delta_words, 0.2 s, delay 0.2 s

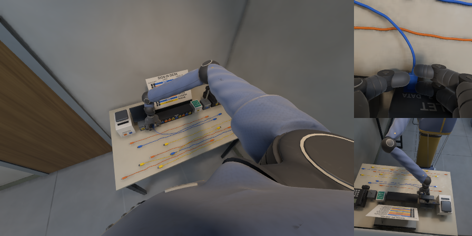R -217 911 594, -5 100 2, -90 -4 -44, 6, tips 0 -16 159, 15 10 160, -15 14 161. Base. Camera 938, 0 79 61, 100 0 0

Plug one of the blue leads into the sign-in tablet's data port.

R right 0 tipaway 0 close 6t500517489i500487492m500484492 B500500500
